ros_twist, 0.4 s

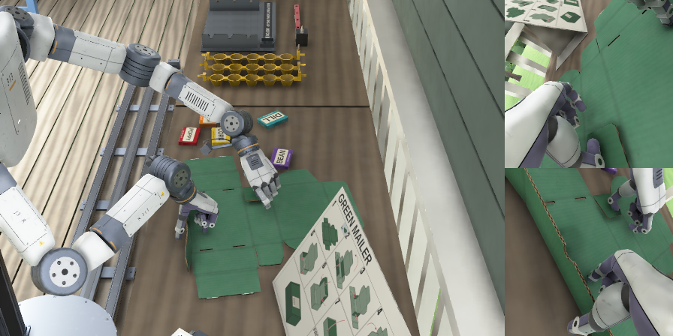R 496 -73 26, -18 -13 -98, 79 57 -22, 46, tips 15 1 126, 14 81 129, 6 44 69, -10 41 61, -21 40 55. L 675 42 11, 24 -4 -97, -27 96 -11, 28, tips 16 -17 107, 16 -77 108, 6 -43 74, -10 -41 66, -21 -39 59. Base. Camera 594 -1327 1135, 3 80 -59, 100 -5 -1

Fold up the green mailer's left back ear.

right_twist: {linear: {x: 0.000, y: 0.000, z: 0.000}, angular: {x: 0.00, y: 0.00, z: 0.00}}
right_gripper: {position: 0.049}
right_thumb: {thumb_x: 0.000, thumb_y: 0.000, thumb_z: 0.000}
right_index: {index_x: 0.000, index_y: 0.000, index_z: 0.000}
right_middle: {middle_x: 0.000, middle_y: 0.000, middle_z: 0.000}
right_ring: {ring_x: 0.000, ring_y: 0.000, ring_z: 0.000}
right_little: {little_x: 0.000, little_y: 0.000, little_z: 0.000}
left_twist: {linear: {x: 0.001, y: 0.041, z: 0.072}, angular: {x: -0.06, y: -0.01, z: -0.02}}
left_gripper: {position: 0.028}
left_thumb: {thumb_x: 0.000, thumb_y: 0.000, thumb_z: 0.000}
left_index: {index_x: 0.000, index_y: 0.000, index_z: 0.000}
left_middle: {middle_x: 0.000, middle_y: 0.000, middle_z: 0.000}
left_ring: {ring_x: 0.000, ring_y: 0.000, ring_z: 0.000}
left_little: {little_x: 0.000, little_y: 0.000, little_z: 0.000}
cmd_vel: {linear: {x: 0.000, y: 0.000}, angular: {z: 0.000}}
